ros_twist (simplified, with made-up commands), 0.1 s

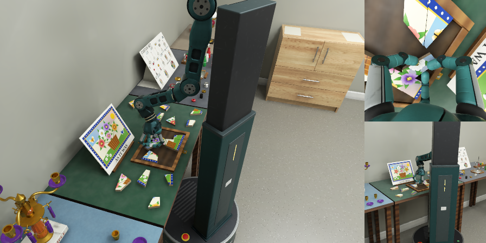R 218 188 21, -1 23 -97, 88 47 10, 26, tips 0 -25 137, 12 7 130, -22 13 137. Base. Camera -591 751 952, 56 -55 -62, -69 -72 2

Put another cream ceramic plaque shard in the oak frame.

twist: {linear: {x: -0.007, y: -0.001, z: -0.005}, angular: {x: 0.00, y: 0.00, z: 0.00}}
gripper: {position: 0.011}
thumb: {thumb_x: 0.000, thumb_y: 0.000, thumb_z: 0.000}
index: {index_x: 0.000, index_y: 0.000, index_z: 0.000}
middle: {middle_x: 0.000, middle_y: 0.000, middle_z: 0.000}
cmd_vel: {linear: {x: 0.000, y: 0.000}, angular: {z: 0.00}}
